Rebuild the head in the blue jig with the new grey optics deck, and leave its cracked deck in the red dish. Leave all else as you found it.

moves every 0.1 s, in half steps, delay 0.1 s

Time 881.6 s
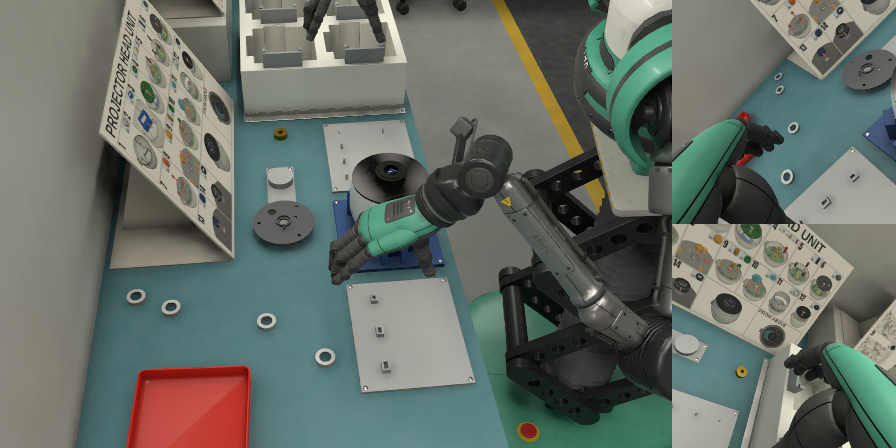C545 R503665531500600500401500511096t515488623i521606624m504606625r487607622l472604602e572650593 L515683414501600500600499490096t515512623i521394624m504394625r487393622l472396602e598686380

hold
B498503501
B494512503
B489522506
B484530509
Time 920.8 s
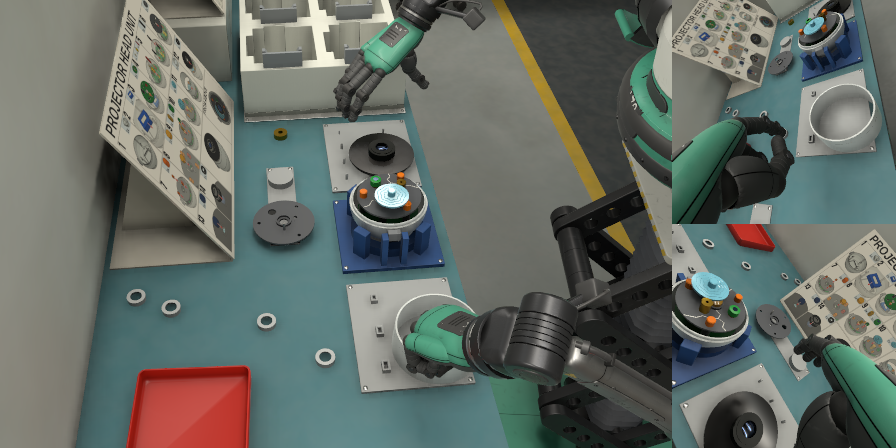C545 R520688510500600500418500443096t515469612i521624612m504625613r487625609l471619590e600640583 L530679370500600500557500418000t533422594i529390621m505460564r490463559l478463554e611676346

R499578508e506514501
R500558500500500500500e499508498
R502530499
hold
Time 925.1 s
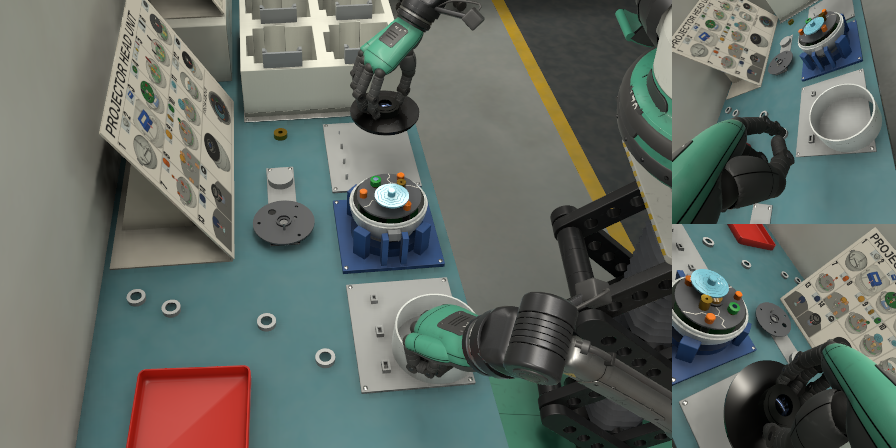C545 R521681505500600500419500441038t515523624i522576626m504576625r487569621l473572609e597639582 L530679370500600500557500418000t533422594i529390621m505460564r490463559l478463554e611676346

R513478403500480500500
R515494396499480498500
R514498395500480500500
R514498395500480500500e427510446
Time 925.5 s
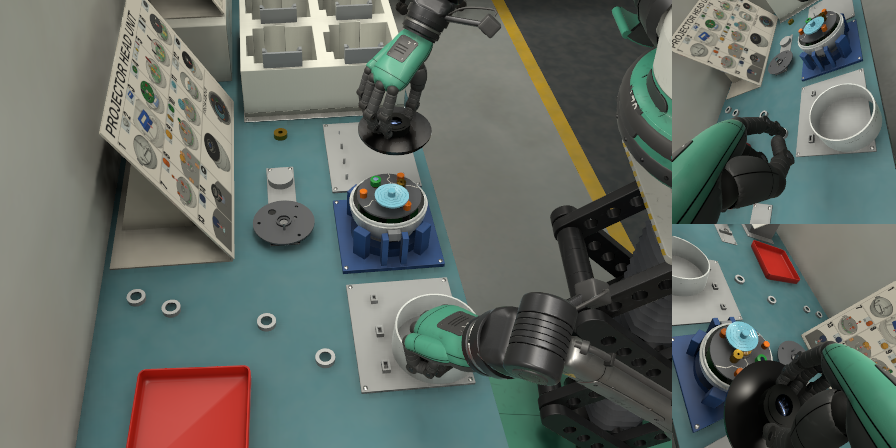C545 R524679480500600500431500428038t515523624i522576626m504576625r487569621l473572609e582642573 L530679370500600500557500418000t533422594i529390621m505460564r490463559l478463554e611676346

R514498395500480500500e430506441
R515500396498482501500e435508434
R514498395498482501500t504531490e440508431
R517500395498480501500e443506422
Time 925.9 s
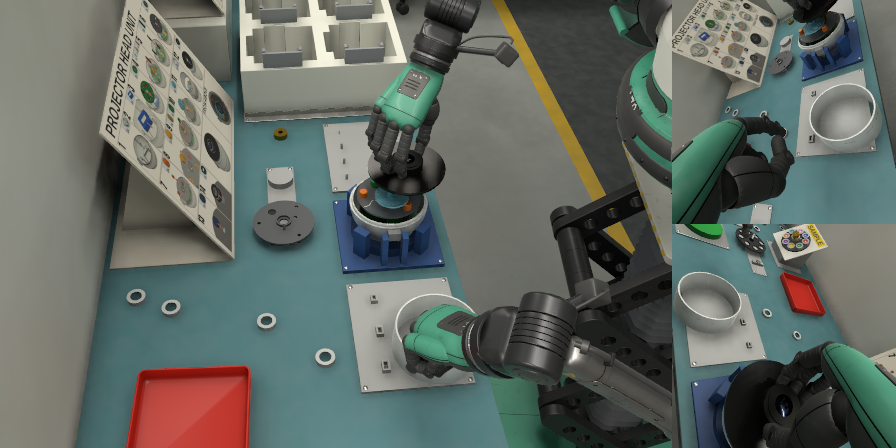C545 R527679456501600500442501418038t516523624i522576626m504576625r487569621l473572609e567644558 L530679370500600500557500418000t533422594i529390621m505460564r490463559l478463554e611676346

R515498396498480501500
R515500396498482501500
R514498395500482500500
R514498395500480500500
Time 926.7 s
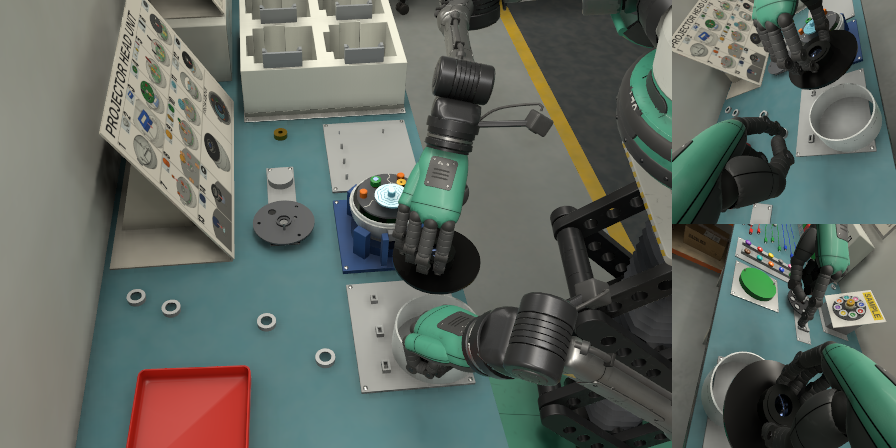C545 R533682415501600501469501405038t516523624i522576626m504576625r487569621l473572609e552645520 L530679370500600500557500418000t533422594i529390621m505460564r490463559l478463554e611676346

R506554445497490500500
R504548468497494500500
R500528487
R499508498498498501500
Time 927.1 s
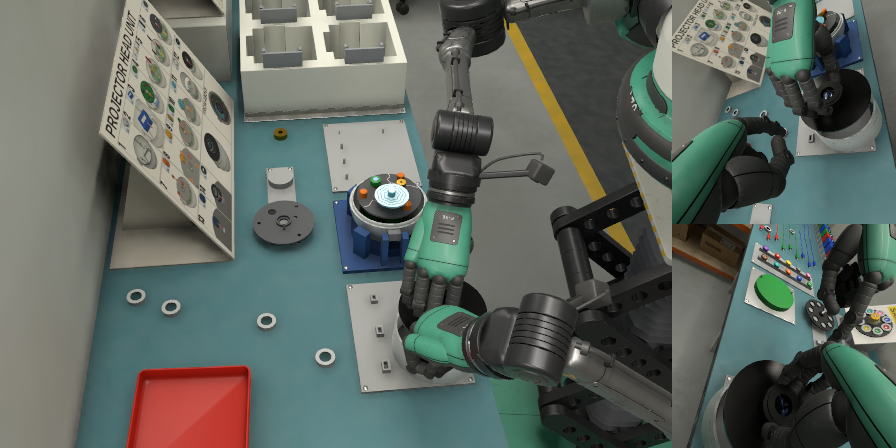C545 R533692406501600501474501404038t516523624i522576626m504576625r487569621l473572609e553650512 L530679370500600500557500418000t533422594i529390621m505460564r490463559l478463554e611676346

hold
R501500502498500501500
hold
hold
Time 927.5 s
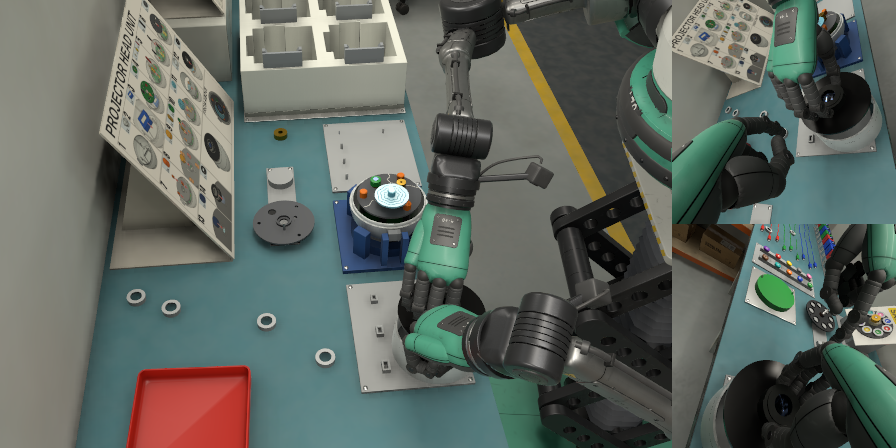C545 R533692406500600500474500403038t516523624i522576626m504576625r487569621l473572609e553650513 L530679370500600500557500418000t533422594i529390621m505460564r490463559l478463554e611676346

R498516504
R497532505500500497500
R498532504
R500524503
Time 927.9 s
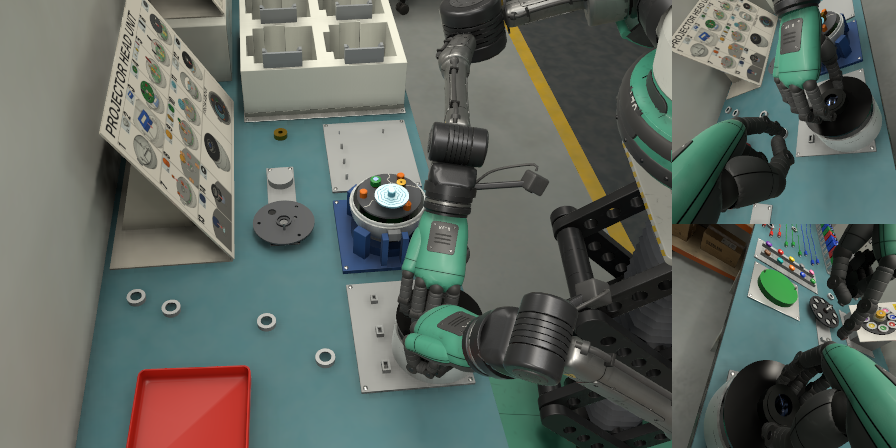C545 R533697407502600500474500403038t516523624i522576626m504576625r487569621l473572609e554652513 L530679370500600500557500418000t533422594i529390621m505460564r490463559l478463554e611676346

R498518501
R500512500
hold
hold
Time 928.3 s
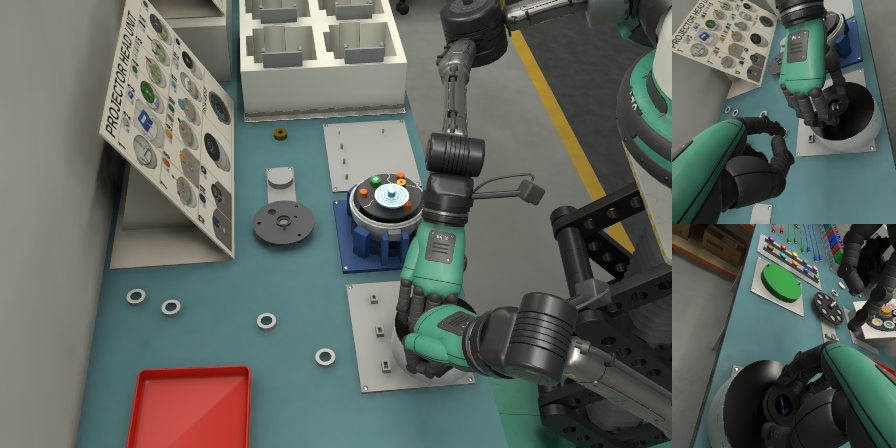C545 R533700407501600500474500403038t517522624i522576626m504576625r487569621l473572609e554654513 L530679370500600500557500418000t533422594i529390621m505460564r490463559l478463554e611676346

hold
R501510502t502531490m502488497
R501520502
R501528502
R501536502t502532489i499479495m500490498
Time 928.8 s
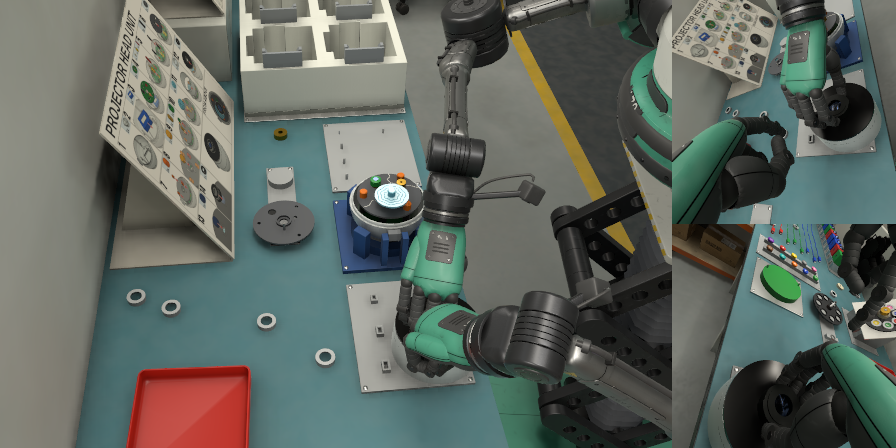C545 R533700407501600499474499403038t516522624i522576625m504576625r487570621l473572609e554654513 L531679370500600500557500418000t533422594i529390621m505460564r490463559l478463554e611676346

hold
hold
R498518501t501525493i499484497m500492498
R500504503t500509498i500495499m500497499
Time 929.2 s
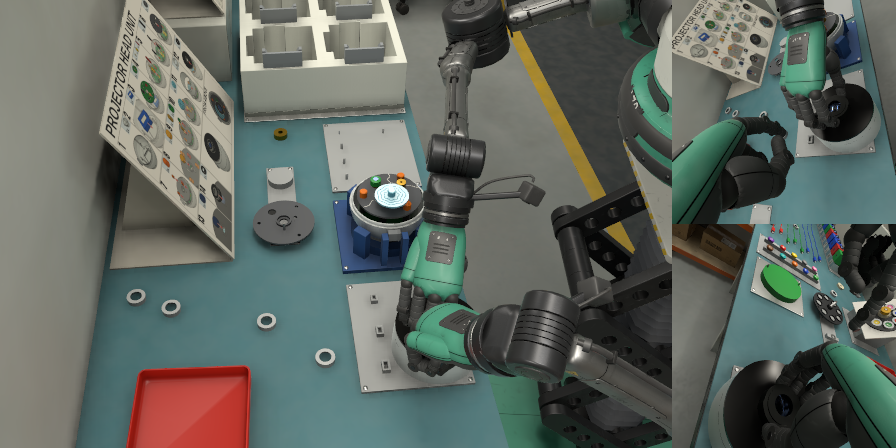C545 R533700407501600499474500403038t516522624i522576625m504576625r487569621l473572609e554654513 L531679370500600500557500418000t533422594i529390621m505460564r490463559l478463554e611676346

R501498502t500499500i500501500m500501500r500501500l500501500e497490503
R500494500t500499500i500501500m501501500r500502500l500502500
R500484500t500499500i500502500m501502500r500503500l500503500
R500472500t500498500i500502500m500502500r500503500l500503500
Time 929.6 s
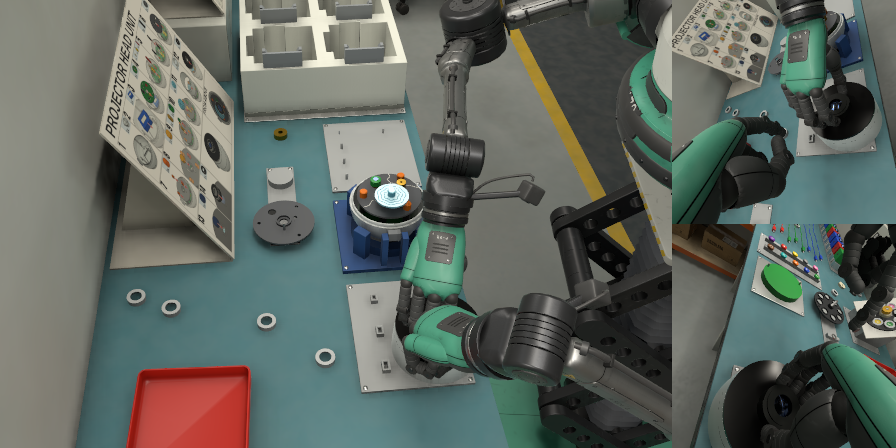C545 R533699407502600500474500403043t516520624i522578625m504578625r487571621l473574609e554653513 L530679370500600500557500418000t533422594i529390621m505460564r490463559l478463554e611676346

R500458500t500493500i500505500m500506500r500507500l500507500
R501454502t499487500i499510500m500511500r500514500l500514500
R500468500t499486500i499511500m500512500r500516500l500515500
Ri499506500m500507500
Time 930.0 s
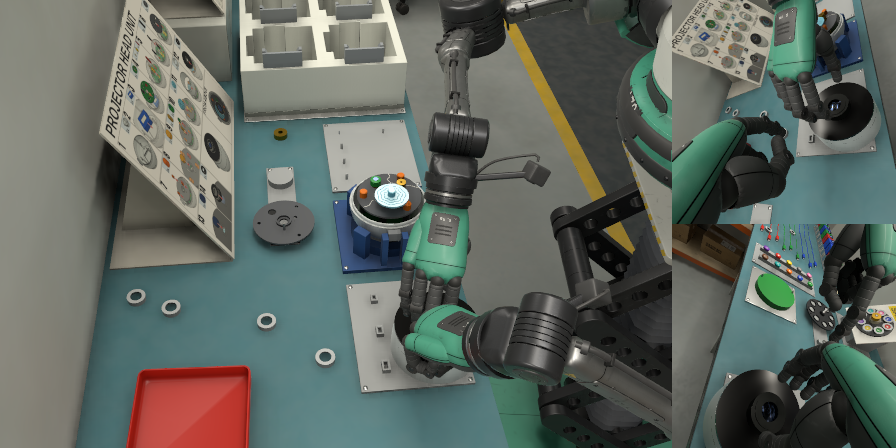C545 R533690407501600500474500403067t515507624i521589626m504590625r487587622l472590609e553649514 L530679370500600500557500418000t533422594i529390621m505460564r490463559l478463554e611676346

Rm500501500
Rl500501500
hold
Rt500498500i499502500m500494499r500499500
Rt500494501i498508500m500475490r500484496l501492502
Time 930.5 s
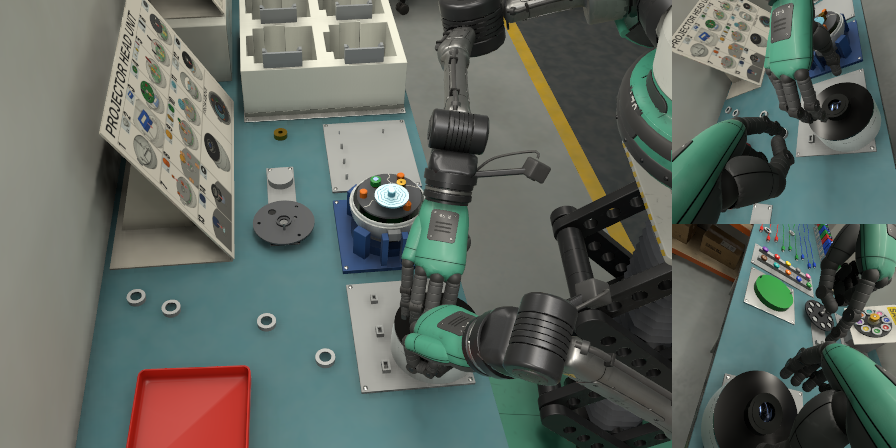C545 R533691407501600500474500403070t515504624i521590626m504588625r487590621l472592608e553649513 L530679370500600500557500418000t533422594i529390621m505460564r490463559l478463554e611676346

Rt500488500i496513499m501461472r501463482l504469499
Rt500487499i495513498m502463458r502454459l507448478
Rt500490498m501479465r502469450l505457455
Rm500493478r501488465l502480457
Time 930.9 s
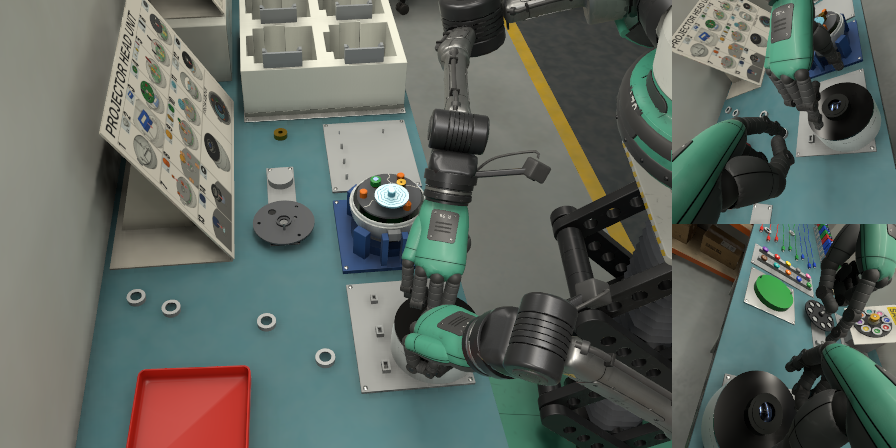C545 R533691407501600500474500403070t515490624i516605624m505545585r489541582l479540588e553649513 L530679370500600500557500418000t533422594i529390621m505460564r490463559l478463554e611676346

Rm501498493
Rm501500495r501500496l500503492
Rl501501496
Rl500501497
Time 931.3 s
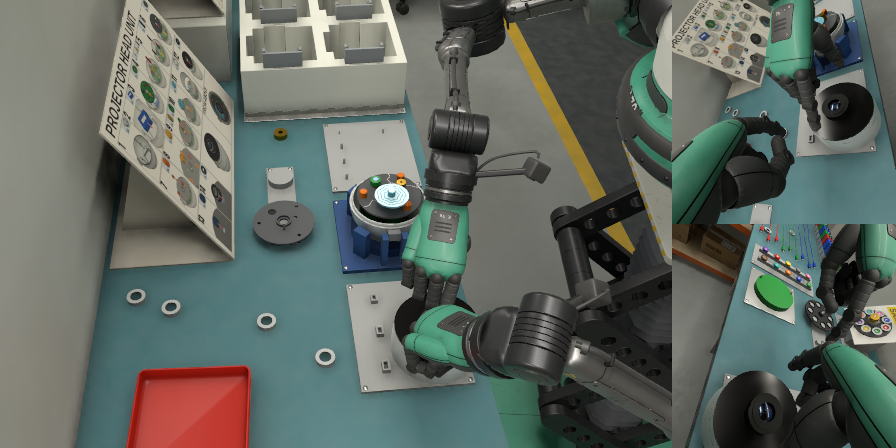C545 R533691407501600500474500403072t515488623i515606624m506544575r490540566l479539561e553649513 L530679370500600500557500418000t533422594i529390621m505460564r490463559l478463554e611676346

hold
Rl500500499
R501498502t500506502i500494502
R499482506t500513502i500487502
R497464513500502500500t500515501i500484499
R490468535502512499500t500512498i500488496
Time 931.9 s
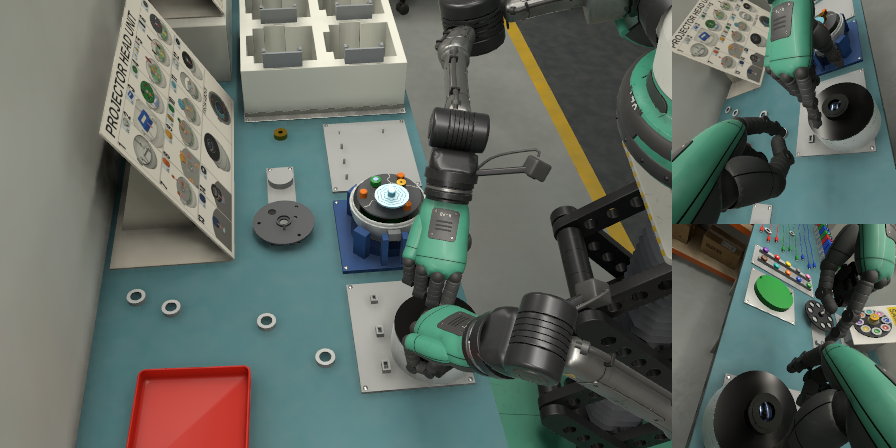C545 R533688408501600500474500403058t515496625i515596626m506544575r490540566l479539560e552648515 L530679370500600500557500418000t533422594i529390621m505460564r490463559l478463554e611676346

R483486558502524499500t500508493i500491489
R479496578500532500500t500510487i501489484
R476500587501534502500t501510485i501490487e510494578
R476500590501536502500t501510488i501490493e516492578
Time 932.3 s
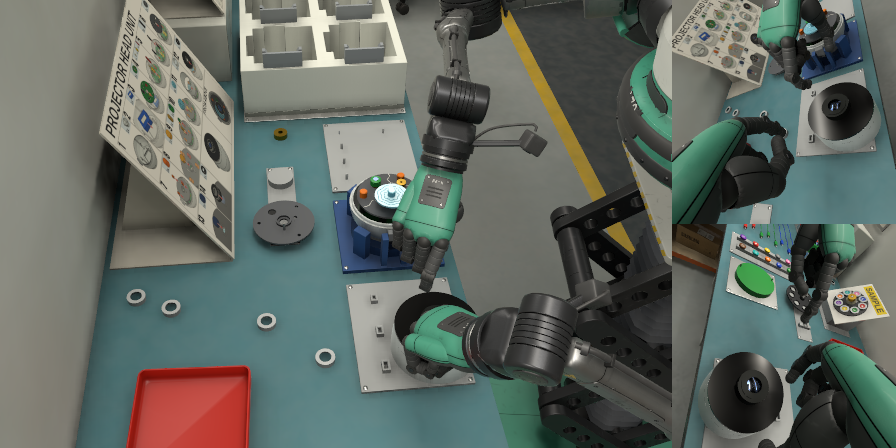C545 R528685424501600500453500412033t516513613i516577609m506544575r490540566l479539560e554647529 L530679370500600500557500418000t533422594i529390621m505460564r490463559l478463554e611676346

R476500590500536500500t501512493i501490498e520496574
R476500590500534500500i501489500
R475500591502534499500t501511500i501495500
R475500591502534499500t500504500
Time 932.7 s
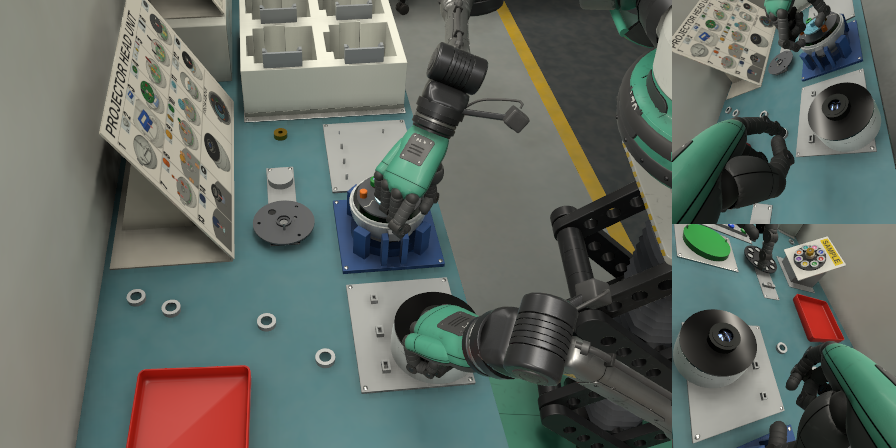C545 R524685442500600499434500425017t517524606i517567608m507544575r490540566l479539560e559647545 L530679370500600500557500418000t533422594i529390621m505460564r490463559l478463554e611676346

R476500587503534500500t500502499i501495497m500500498r500500498l500500498
R483508564503526500500t500495500i500498500m499500500r499500500l500499500
R489514537500516500500t501501500
R494514518t500503499i500498500m500500501l501500500
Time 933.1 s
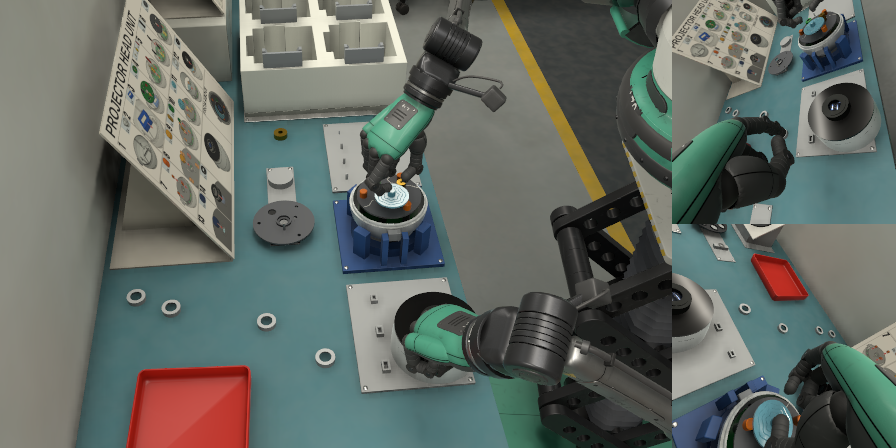C545 R519686458500600500419500441013t517525606i518564607m506544574r490540565l478539559e565647554 L530679370500600500557500418000t533422594i529390621m505460564r490463559l478463554e611676346

Rt501512496i502490495m500500497r500500498l501501498
R500500500t500502500i500501500m501500500r501500500l501500500
Rm500500501
Rr500500501l500500501
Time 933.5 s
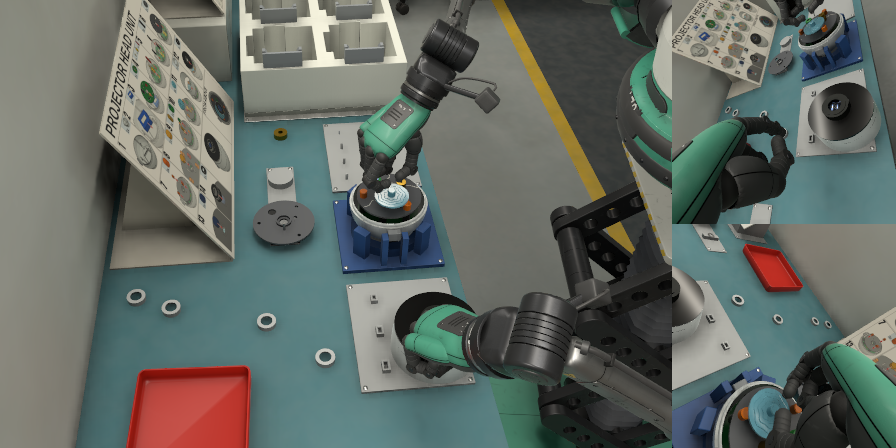C545 R519687459500600500418500443005t518532605i519561606m506543573r490540565l479539559e565648555 L530679370500600500557500418000t533422594i529390621m505460564r490463559l478463554e611676346

Ri499502501
hold
R501508502
R503520503
